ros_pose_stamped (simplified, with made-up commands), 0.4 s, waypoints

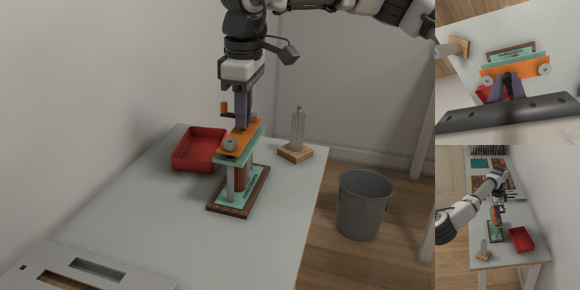R 735 164 152, 0 0 -100, -17 99 0, 18. Base. Camera 449 726 451, 46 -74 -49, -86 -51 -2
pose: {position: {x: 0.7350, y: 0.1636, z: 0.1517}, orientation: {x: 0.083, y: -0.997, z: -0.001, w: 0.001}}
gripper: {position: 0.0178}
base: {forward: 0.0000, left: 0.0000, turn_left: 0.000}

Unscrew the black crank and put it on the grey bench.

pose: {position: {x: 0.7342, y: 0.1641, z: 0.1684}, orientation: {x: 0.062, y: -0.998, z: -0.001, w: 0.001}}
gripper: {position: 0.0000}
base: {forward: 0.0000, left: -0.0001, turn_left: 0.000}
